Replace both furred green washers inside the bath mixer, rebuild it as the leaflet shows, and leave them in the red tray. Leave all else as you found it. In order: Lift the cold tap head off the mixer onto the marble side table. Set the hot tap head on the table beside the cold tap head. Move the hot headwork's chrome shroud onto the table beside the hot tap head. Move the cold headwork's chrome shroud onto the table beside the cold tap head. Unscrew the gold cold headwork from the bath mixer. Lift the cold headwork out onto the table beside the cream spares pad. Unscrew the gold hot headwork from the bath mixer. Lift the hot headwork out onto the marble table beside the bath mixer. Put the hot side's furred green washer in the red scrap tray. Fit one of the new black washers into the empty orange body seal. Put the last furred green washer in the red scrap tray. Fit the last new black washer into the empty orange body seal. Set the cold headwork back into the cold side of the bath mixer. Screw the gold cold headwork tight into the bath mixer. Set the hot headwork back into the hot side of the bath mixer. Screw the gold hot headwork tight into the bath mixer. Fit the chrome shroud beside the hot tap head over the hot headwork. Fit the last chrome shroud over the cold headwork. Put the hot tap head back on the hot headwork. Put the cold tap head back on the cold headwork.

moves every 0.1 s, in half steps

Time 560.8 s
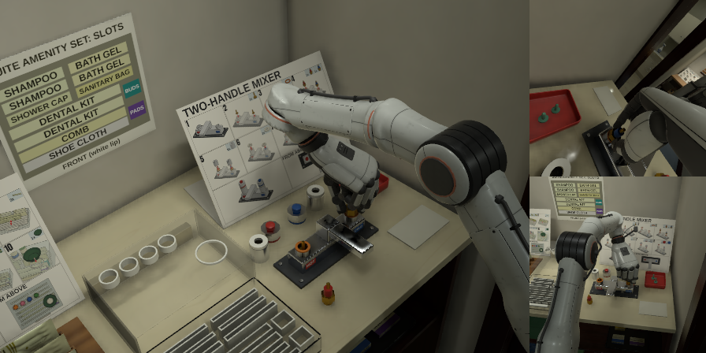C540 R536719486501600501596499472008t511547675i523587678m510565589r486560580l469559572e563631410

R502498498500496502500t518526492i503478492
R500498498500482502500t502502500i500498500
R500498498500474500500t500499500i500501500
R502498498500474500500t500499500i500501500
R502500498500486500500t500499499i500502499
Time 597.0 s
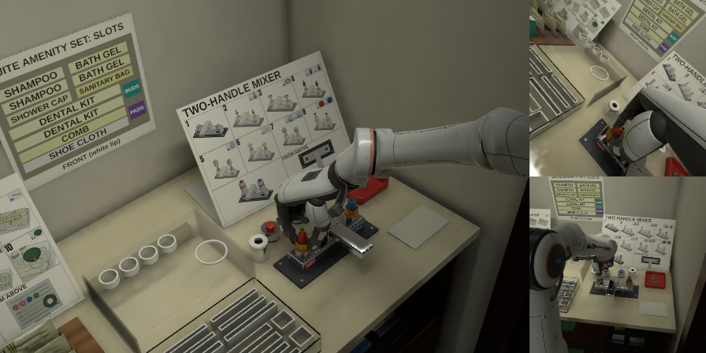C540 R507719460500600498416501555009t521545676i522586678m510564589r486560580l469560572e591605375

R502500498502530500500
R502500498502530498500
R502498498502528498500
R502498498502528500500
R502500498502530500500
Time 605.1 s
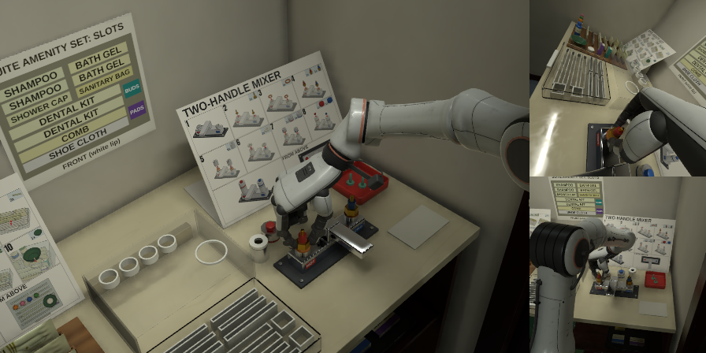C540 R507719460501600498401501489008t521545676i522587677m509563590r486559580l469559573e584611391

R504498498502580502500
R504498498504564502500
R504498498504556500500
R502498498502554498500
R502498498502548498500
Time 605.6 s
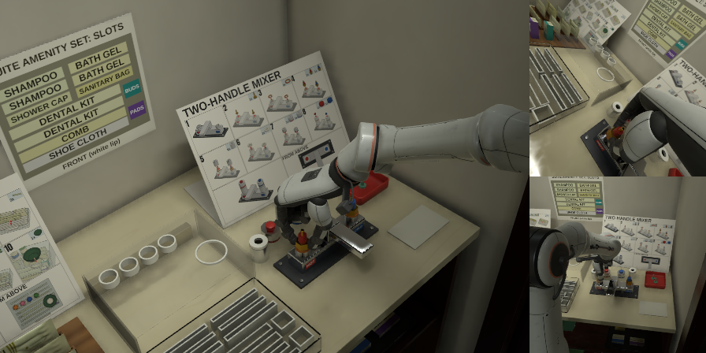C540 R507719460500600498411501546009t521545676i522587677m509564589r486560580l469559572e590606377

R504498498504538500500
R504498498504532500500
R502498498502528498500
R502498498502528498500
R502498498502528500500
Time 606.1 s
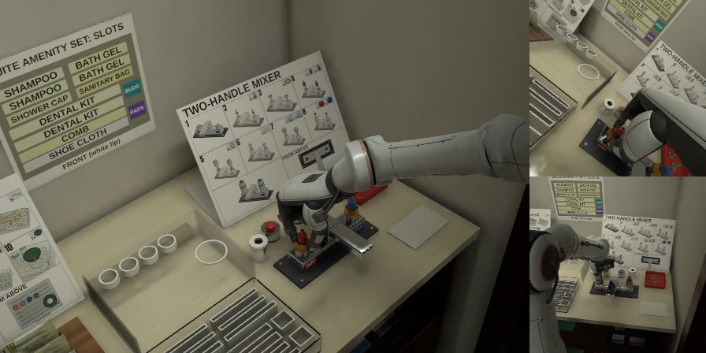C540 R507719460499600499430500572009t521546676i522587678m509564589r486560580l469559572e592605371

R502498498500528500500
R502498498500530498500
R502500498500530498500
R502498498502532498500
R502498498502532498500
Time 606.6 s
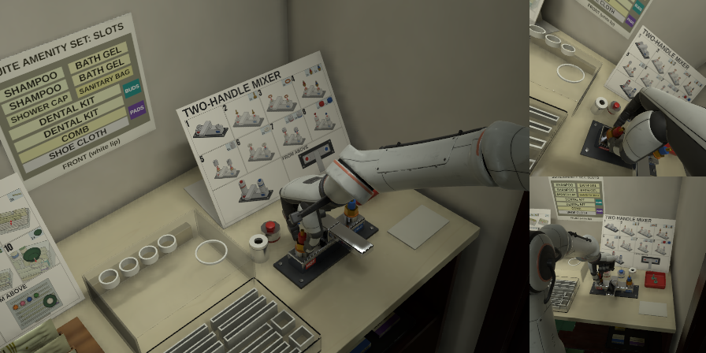C540 R507719460499600499451500587009t521546676i522587678m509564589r486560580l469559572e592604370

R502500498502532498500
R502500498500532498500
R502498498500532498500
R502500498500540498500
R502500498500562498500
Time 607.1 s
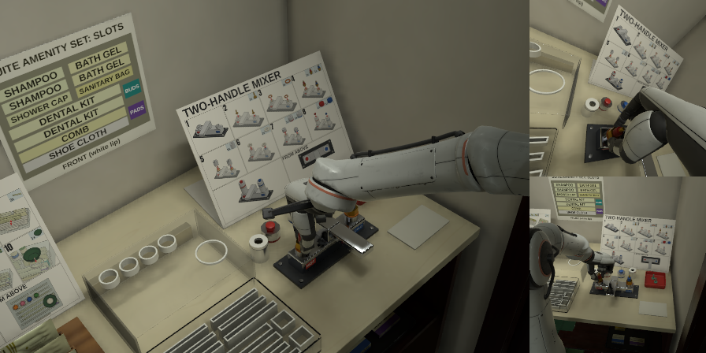C540 R507719460499600499485501599009t521546676i522587678m509564589r486560580l469559572e589605371

R502498498500580498500
R502500500502590498500
R502500500500598496500
R502498500500602496500
R500498500500602496500
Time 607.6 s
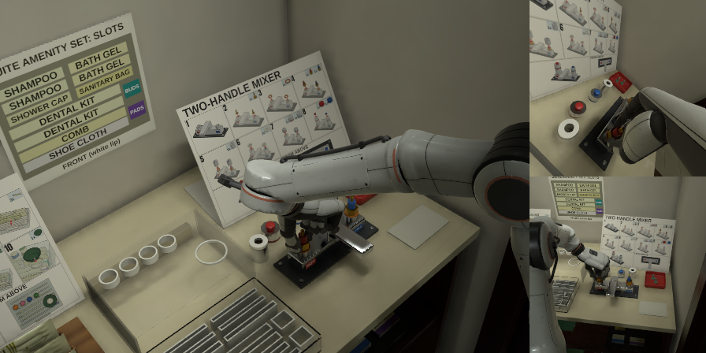C540 R507719460498600501567500574009t521545676i522587677m509564589r486560580l469559572e571611379

R500500500498604498500
R502500500498608498500
R502498500498610498500
R502498500498610498500
R502500500498598500500t501509498i501491498
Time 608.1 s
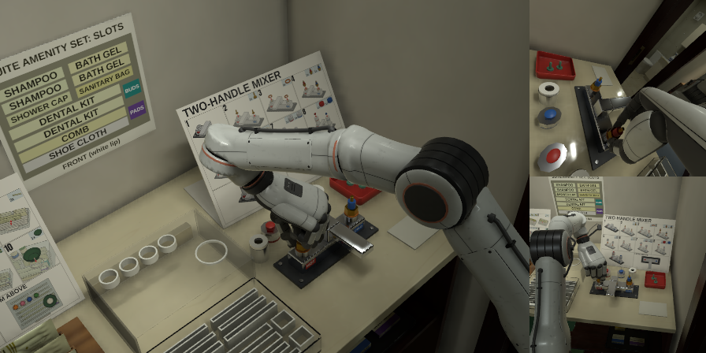C540 R507719460500600502598500482009t521545676i522587678m509564589r486560580l469559572e553628396

R502500500498578500500t499500500i500499500
R502498500498552500500t500499500i500501500
R502500500498524502500t500499500i500501500
R502500500498492502500t501498500i500502500
R502498500498462500500t501497500i500502500
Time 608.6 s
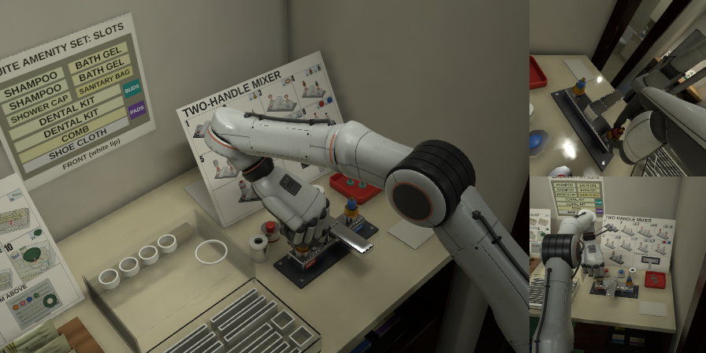C540 R507719460500600500593500464015t521542676i522590678m509564589r486560580l469559572e551633402

R502498498500434500500t501494500i500506500m500498504r500500504l500498504
R504498498500408502500i499506500m500499505r500498505
R504496500500394502500m500499510r500496506l501496505
R502494500502390500500m500500507r500498507l501499506
R500496500502392500500m500500504r500500506l501500505
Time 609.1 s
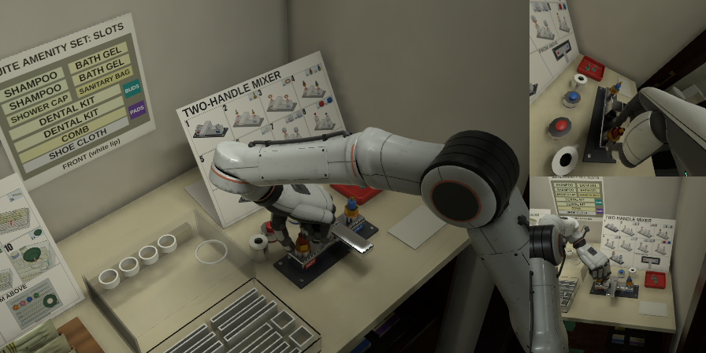C540 R507720460500600500589500546022t521537676i521597678m509562599r486557589l469556580e559620389

R502496498502392500500m500500503r500501505l500501504
R502496498502396502500r500500503
R502496498502398502500m499500503r500500503l500500502
R502496498502402502500m499500503
R504494498500408504500m500500503l501499501
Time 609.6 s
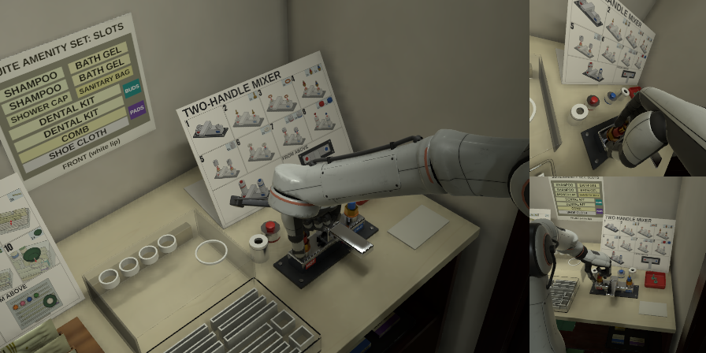C540 R507720460501600499513501599022t521537676i521597678m509561603r486557594l469556584e579608375

R504496498500416504500m500500503
R504496500500432504500
R502496500500452504500
R502496502500464504500
R502496502500468504500
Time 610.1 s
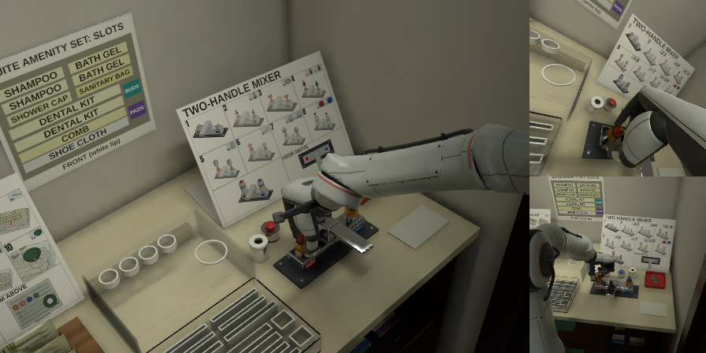C540 R507719460501600499461501592021t521537676i521597678m509561605r486557594l470555584e590605370

R502496502500470504500
R504498500500470502500
R504498500500468502500
R502498502500470502500
R502498502500472502500
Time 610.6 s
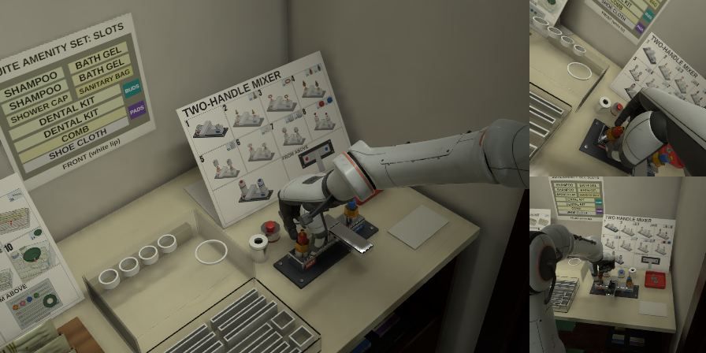C540 R507719460500600500436500577021t521537676i521597678m509561605r486557594l470555584e592604370

R502498500498472502500
R502498500498472502500
R500498500498470502500
R502498500498470502500
R502498500498470502500
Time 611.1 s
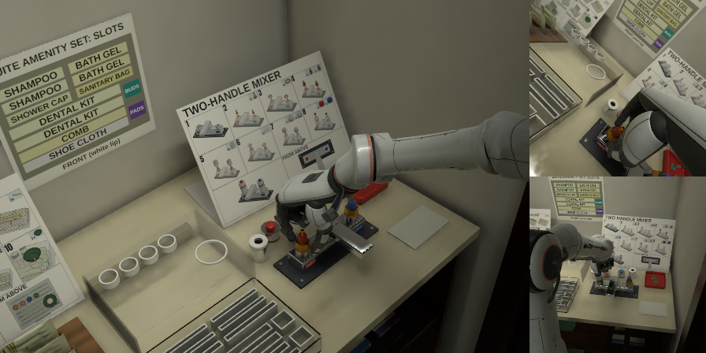C540 R507719460500600500417500556021t521537676i521597678m509561605r486557594l470555584e591605373

R500498500500468502500
R500500500500460500500
R500498500498452500500
R500498500496448502500
R502498500498444502500t500502501i500496500
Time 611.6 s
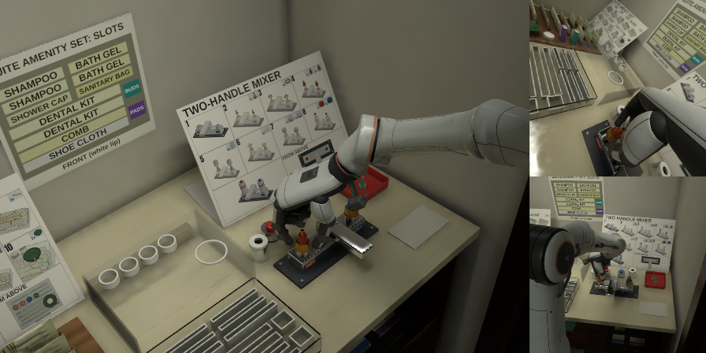C540 R507719460500600500401500517021t521537676i521597678m509561605r486557594l470555584e589607381

R502500500498430502500t500502500i500497499m500501500r500500499
R502500500496416500500t500500501i500499500r499500500
R502500502496420500500t500504500i500496500
R502500500496432498500t500505500
R502500498496456498500t500506500i500495500
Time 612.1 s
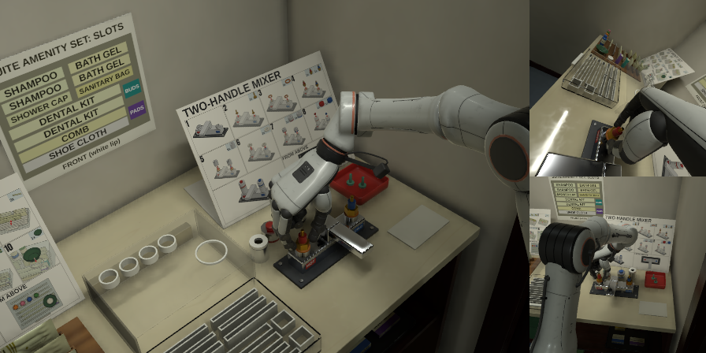C540 R507719460500600501413500451014t521542677i522591678m509562605r485557594l470555584e581614397

Rt500505500i500495500
Rt500505500i500495500
Rt500502499i500498499
Rt501509497i501491497m500500498r500500498l500501498
Rt502516495i503484495m500499495r501500496l501500496
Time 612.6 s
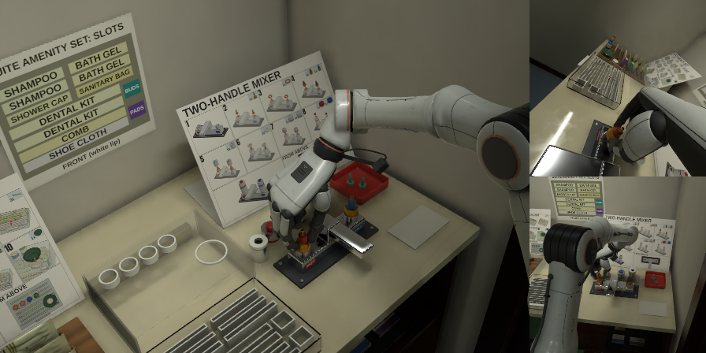C540 R507719460500600499415500448009t521545676i522588678m509562604r485557593l470556583e579616399

Rt502522493i503479493m500500495r500500496l501501496
R502498498500516500500t504534487i506468487m500500495r500500496l501501496
R502498498500540500500t506543482i508459481m500500496r500500496l501501496
R502498498500564500500t506543481m500500496r500501496
R502498496502582500500i505459480m500500496r500501496l500501497
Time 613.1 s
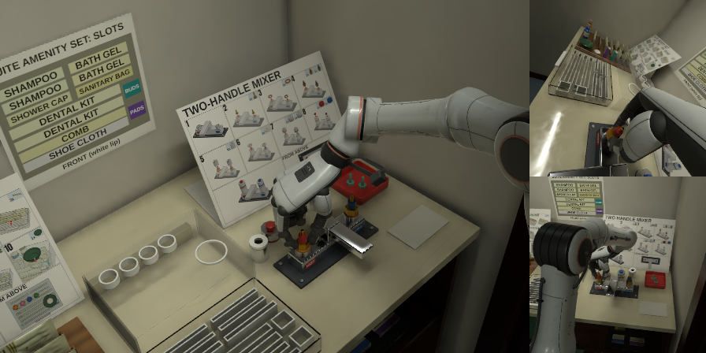C540 R507719460501600498402500481007t521546676i522586677m509562596r486557586l470557577e583612394

R502496498502586500500t506543481i508459481m500500496r500501496l500501497
R502496498502576500500m500500496r500501496l500501497
R502498498504566500500m500500496l500501497
R502498498504556500500m500501496r499502498
R502498498504544500500
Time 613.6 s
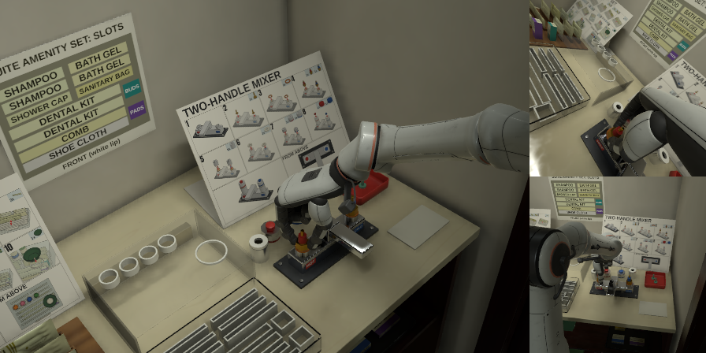C540 R507719460500600498410501543008t521546676i522587678m509563590r486559581l469559573e590606378

R502498498504534500500
R502498498502532498500r500502498l500501500
R502498498502530498500
R502498498502530498500
R502498498502530500500
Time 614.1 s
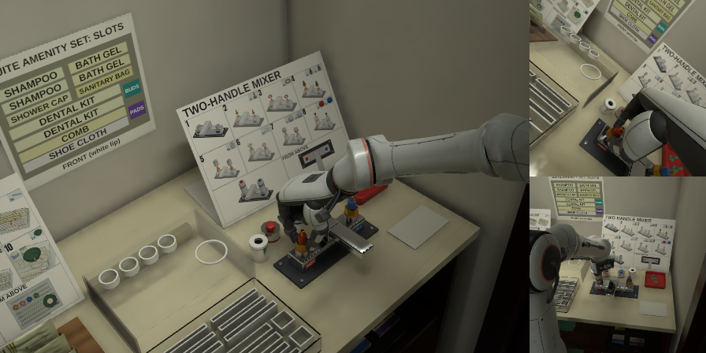C540 R507719460499600499426500568008t521547676i522587678m509563589r486561579l469560572e592605372

R502498498502530500500
R500498498500528498500
R500498498500528498500
R502498498500530498500
R502498498502530498500
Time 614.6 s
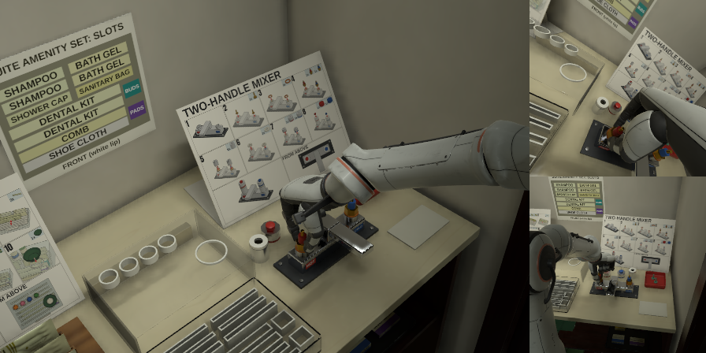C540 R507719460499600499448500585007t521547676i522587678m509563589r486561579l469560572e592604370

R500498500502528498500
R500498500500530498500
R502498500500540498500
R502498500500552498500
R500498500502558498500
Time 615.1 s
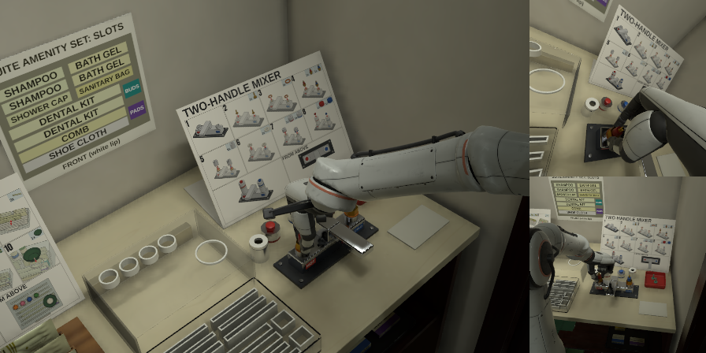C540 R507719460499600500490500599008t522547676i522587678m509563589r486561579l469560572e587605371

R500498500502568498500
R500498500500582498500
R500498500500584498500
R500498500500572498500
R502498502500556498500
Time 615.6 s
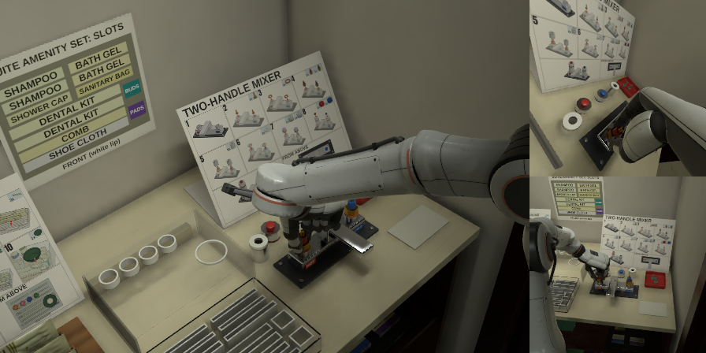C540 R507719460498600501551500586008t522546676i522587678m509563589r486561579l469560572e575609377

R502498502498542498500
R502498502498536498500
R502498502500532498500
R502498502500532498500
R502498502500534500500
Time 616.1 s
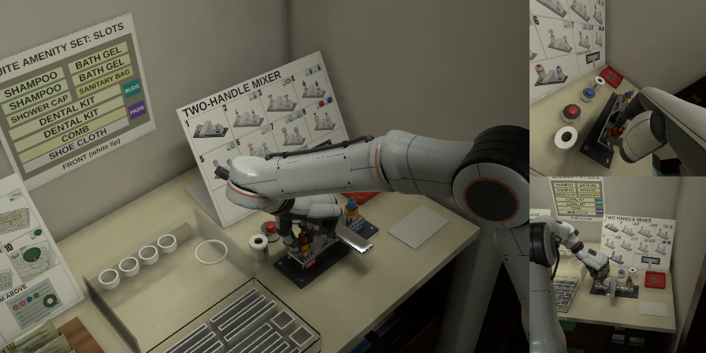C540 R507719460499600501576500565008t521546676i522587678m509563589r486561579l469560572e566614382

R504498502500534500500
R504498502498532500500
R504498502498532500500
R504498500500534500500
R504498500500534500500
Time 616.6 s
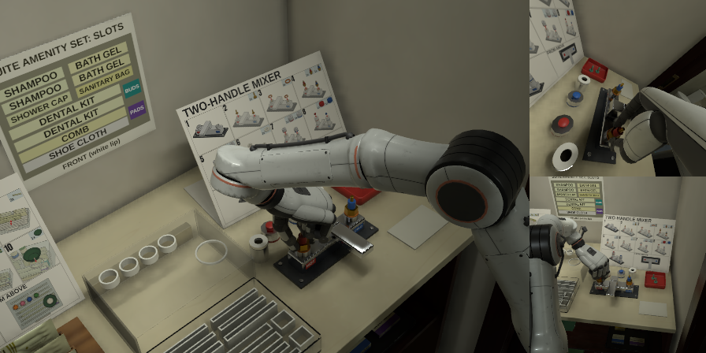C540 R507719460499600501592500539008t518546676i522587678m509563589r486561579l469560572e560619387

R504496500498534500500
R504496500498534500500t511543482m500501500
R504498498498534500500
R506496498498534500500
R504496498498534500500
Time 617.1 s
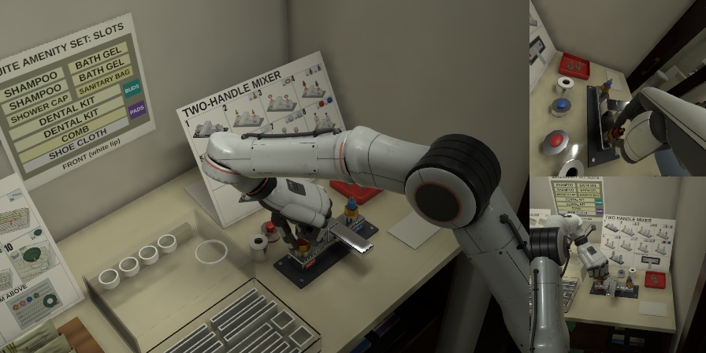C540 R507719461500600501599500510008t514546676i523586678m509564589r486561579l469560572e555625393

R504498496500536500500t515544481
R504498496500536500500
R504496496498530500500t519544481i507460481
R504496496498524500500
R502496494498518500500
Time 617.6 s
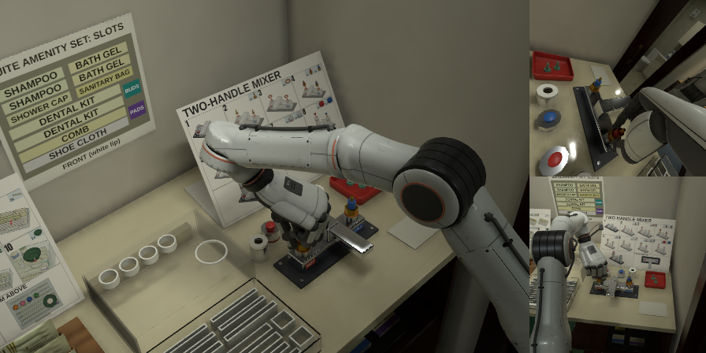C540 R507719461500600502599500485008t511546675i523586678m509564589r486561579l469560572e552630398

R502496494498514500500t522545481
R502496494498514502500
R502496494498516502500t524545480i507461481
R502496494498516500500
R502496494498516500500
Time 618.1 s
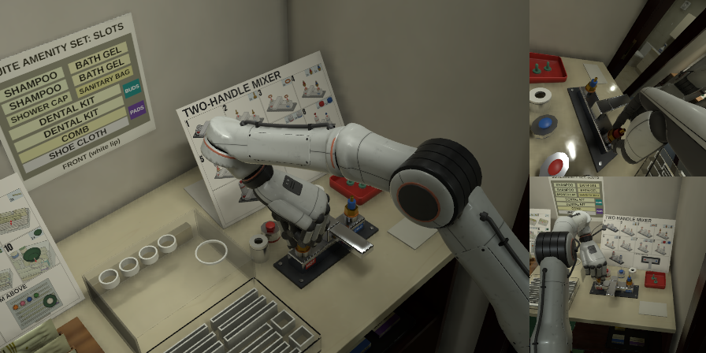C540 R507719461500600501597500477008t511546675i523586677m509564589r486561579l469560572e552631400

R502498498500498500500t526545480i507462482
hold
Rt527546480
hold
R502498498t528546479
R502498498500508500500
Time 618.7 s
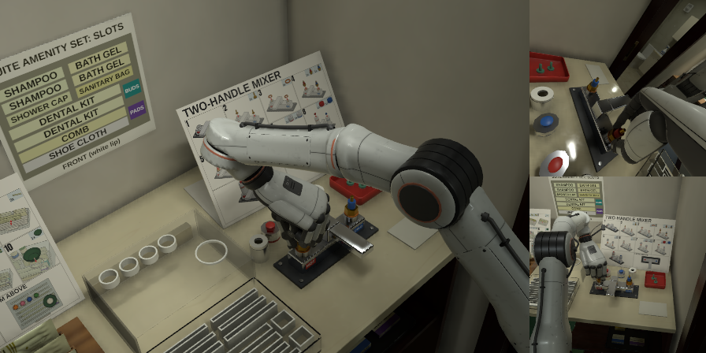C540 R507719461500600502598500480008t512546676i522586677m509564589r486561579l469560572e552631399

R502498498500520500500
R502498498500528500500
R502498498498522500500
Ri507463483
hold
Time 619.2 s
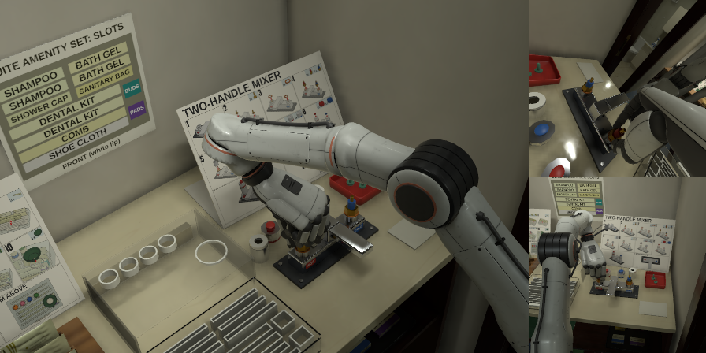C540 R507719461501600501595500469008t511546675i523586677m509564589r486561579l469560572e551633401

hold
R502498498500492502500t519533488i504473489
R502498498500478502500t507510498i501492497
R502498498500474500500t499499500i499500500
R502498500500476500500t498499500i499501500
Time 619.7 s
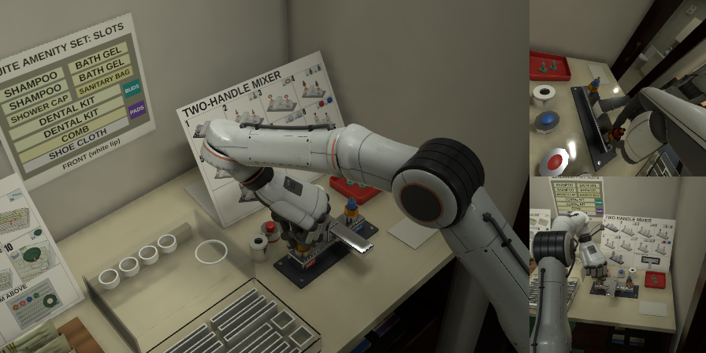C540 R507719461500600501599500486011t512544676i523588678m509564589r486561579l469560572e552630399

R502498500500484500500t499498500i500501500
Rt500498500i500502500
Rt502492500i499506500m500500503r500499502l500499502
R502498500500496500500t506491500i499511500m500497506r500498506l501497504
R502498498500476500500t507494500i499508500m499498511r500495507l501497508
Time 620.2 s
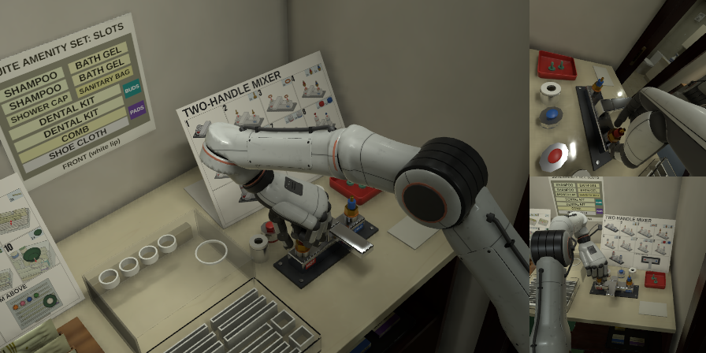C540 R507719461500600501600500494023t516535676i522597678m509562594r486559584l469557576e553629397

R502496496500452500500t506498501i499502500m499500509r500498508l501499504
R502494496500426502500t504500501i499499500m500500508l500500502
R504492498500408502500r500501505l500500502
R502492498502398502500m500500503r500500503
R502492498502396502500m500500502r500500503l501500502
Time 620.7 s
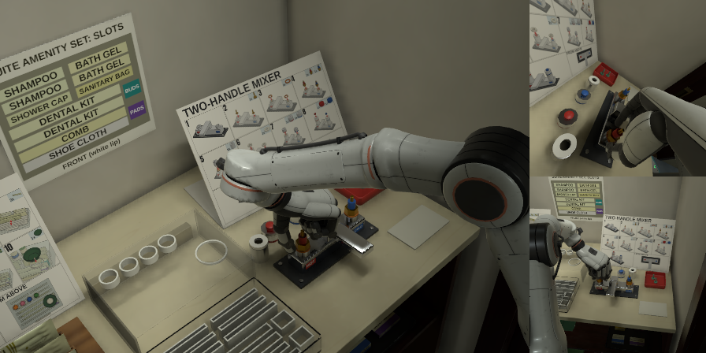C540 R507719460499600500575501566024t521535677i521598678m509562604r486558592l469556581e564616384

R502492496502398500500l501500502
R502490498502402502500l501500502
R502490498500418502500l500500502
R504492498500440502500l500499502
R502494498502466504500
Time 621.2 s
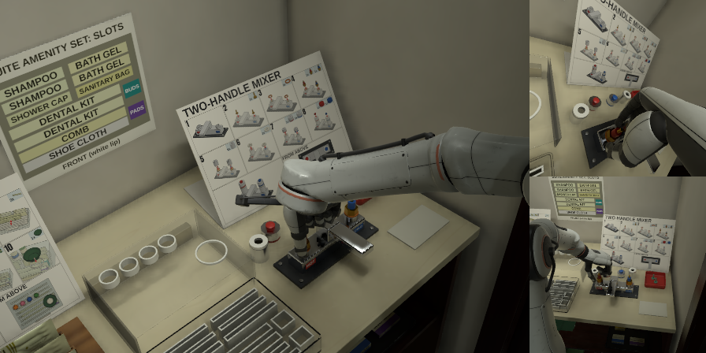C540 R507718460500600499510501599024t521535677i521598678m509561605r486558594l469556584e582607373

hold
hold
hold
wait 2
R502500502
hold
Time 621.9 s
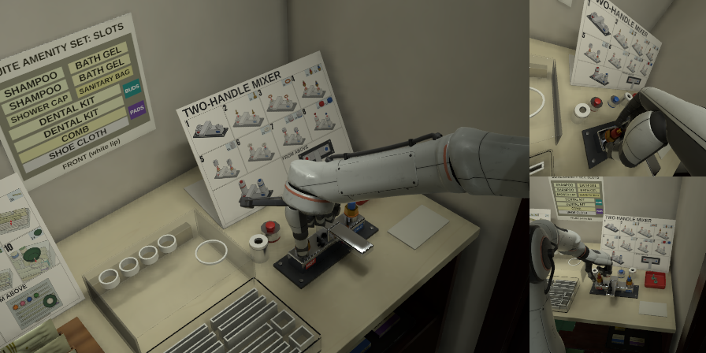C540 R507717460499600500508500600024t521535677i521598678m509561605r486558594l469555585e584606372

hold
hold
R502474500
R502450500
R502442500
R502452498
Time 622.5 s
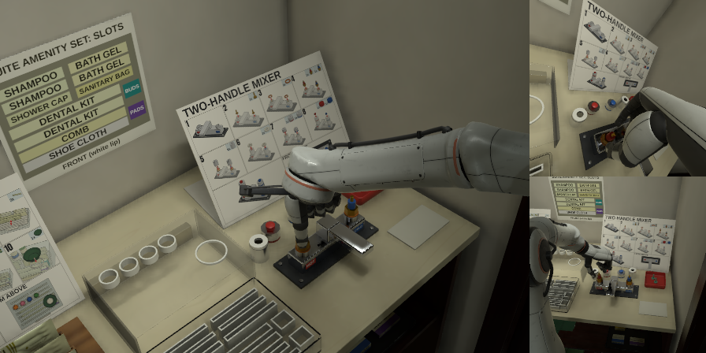C540 R507709460498600500508500600024t521535677i521598678m509561605r486558594l469555585e587605370

R502472500
R502490500
hold
hold
Rt501499500i500502501m499500501
Rt500489502i501514503m499501513
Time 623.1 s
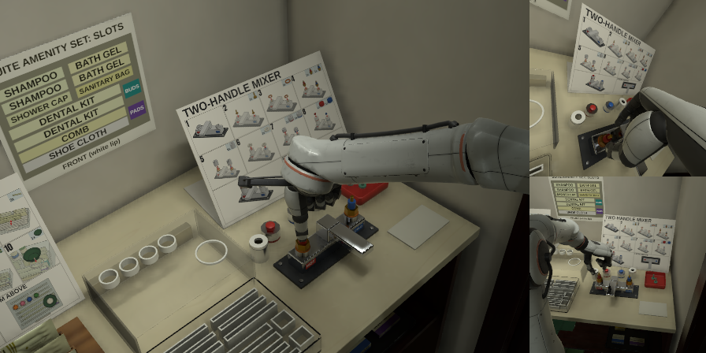C540 R507706460499600500508500600024t521535677i521599678m509561605r486558594l469555585e588605370

Rt500471503i504529503m497520549
Rt500460500i509539499m497551565
Rt501464496i508529497m500579550
Ri507519496m503556519
Ri504508498m503533502
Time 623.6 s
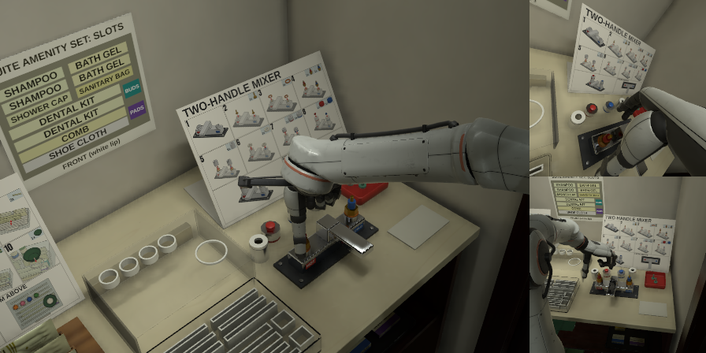C540 R507706460499600500508500600132t521487676i531645678m508635679r486558594l469555585e588605370

Rm501514499
hold
R500492500500498500500t500509501i500493501m500491500
R494480504500492500500t500514501i500488501m500487500
R487476509500482500500t500514500i500487500m500488500
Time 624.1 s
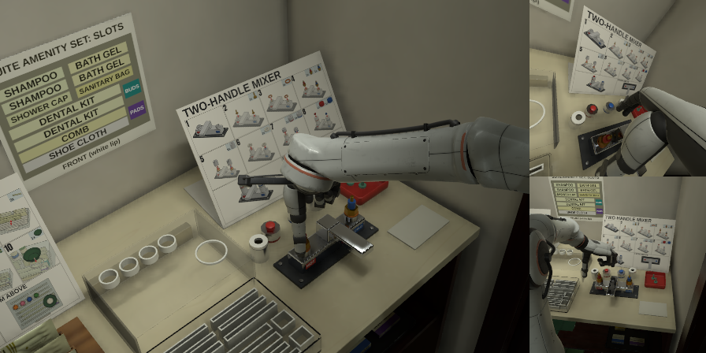C540 R506704461499600500506500600124t522494677i533640678m509639678r486558594l469555585e588605369

R477484512500474500500t500512500i500489500m500489500
R471496514500468500500t500513500i500489500m500488500
R471500516500466500500t500514500i500488500m500488500
R471498516500466502500t500512500i500489500m500488500
R471498516500466502500t500511500i500489500m500488500
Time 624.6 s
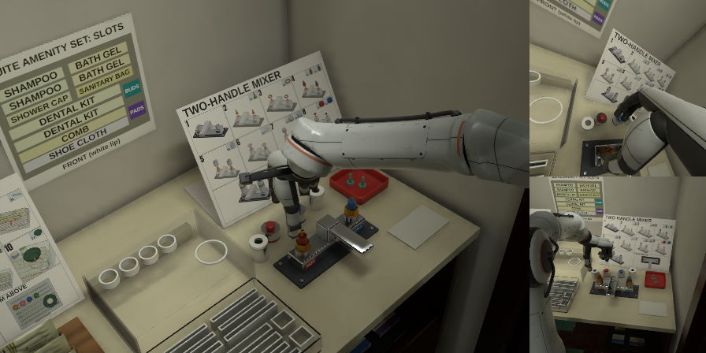C540 R498702465500600499477501597084t522515676i533620678m509620678r486558594l469555585e587605372

R471498516500466502500t500510500i500488500m500488500
R469498516500466502500t500509500i500488500m500489500
R469500516500466502500t500501500i500499500m500498500
R469500516500466502500t501515498i499493499m500492498r500500497l501500498
R473514516500468502500t500501500i500497500m500498500r500499500l501500500
